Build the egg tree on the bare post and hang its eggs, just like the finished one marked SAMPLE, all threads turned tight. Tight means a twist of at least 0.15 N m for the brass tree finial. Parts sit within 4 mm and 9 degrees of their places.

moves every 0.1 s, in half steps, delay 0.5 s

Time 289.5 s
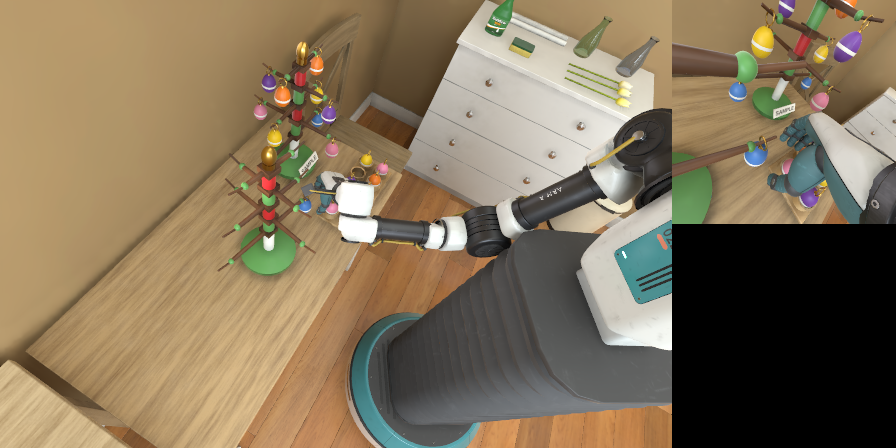C557 R524695389480598506491492599053t515513625i521581626m503581626r488581622l473582609e616658349

R589502573496516493500
R589506570495516494500
R591508572493518493500
R589510573493518493500
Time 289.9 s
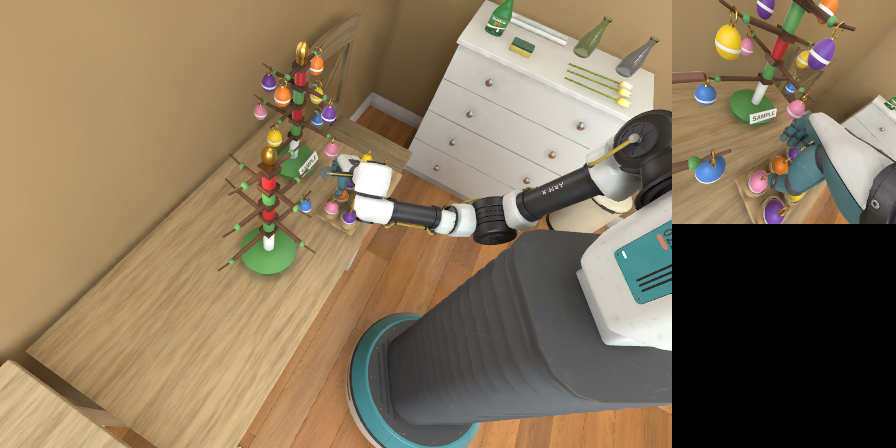C557 R535691401486599508491490599052t515513625i521581626m503581626r488581622l473583609e623659358

R586512573495516491500
R580514568496514493500
R570514561496512493500
R550510544498508494500
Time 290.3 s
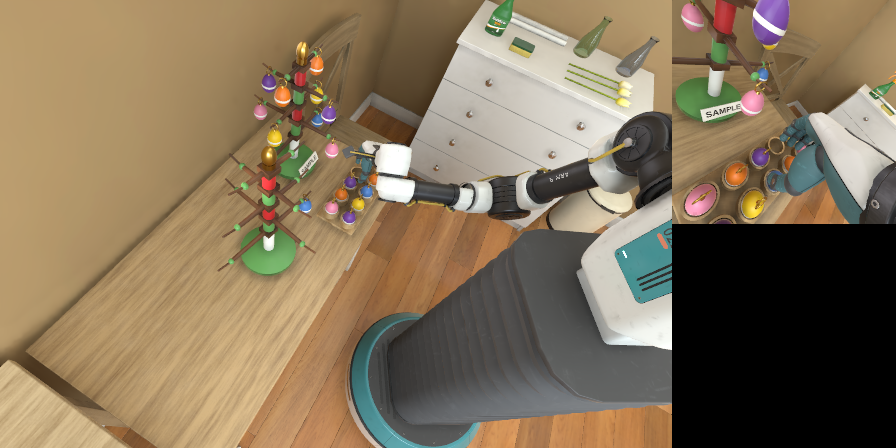C557 R554692416491599507501493600052t515513625i521581626m503581626r488581622l473583609e637656375

R531506526499506496500
R515502511
hold
hold
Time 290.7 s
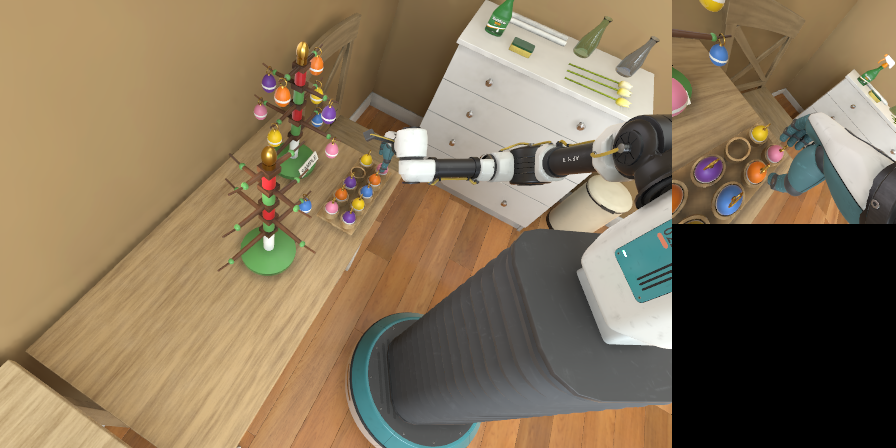C557 R572695430497600503512497599052t515513625i521581626m503581626r488581622l473583609e651645395

hold
hold
hold
R496498498
